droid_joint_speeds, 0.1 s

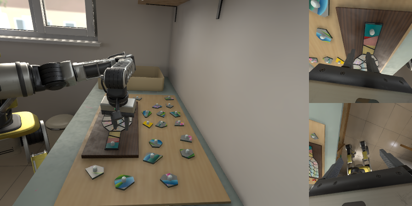R joints 155 29 -110 93 -35 103 -120, 320 -118 331, 0 0 -100, 0 -100 0, 110. L joints 129 76 -121 116 -80 108 -4, 320 385 78, -21 19 -96, -66 -75 0, 33. Torso joints 224. Base. Camera 848 118 431, -72 57 -39, 60 80 7

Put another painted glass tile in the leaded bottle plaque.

[0.01, -0.01, 0.01, 0.00, 0.01, 0.00, 0.02, 0.00, 0.06, 0.28, 0.06, 0.05, -0.13, 0.13, -0.31, 0.70, 0.000, 0.000, 0.000, 0.00]
